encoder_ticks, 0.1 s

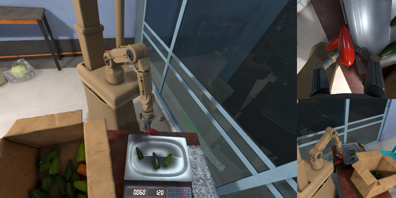R joints 6 48 110 -3 9 50, 408 -37 132, 24 -3 -97, 50 -85 15, 31, tips 0 -23 122, 10 22 123, -10 23 123. Torso joints 316. Camera 606 -394 825, -38 56 -73, 73 67 14
2119,2592,3303,2018,2156,2619,31,0,-23,122,10,22,123,-10,23,123,316

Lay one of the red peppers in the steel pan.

2102,2635,3116,1984,2305,2653,16,0,-14,119,10,16,121,-10,16,121,316
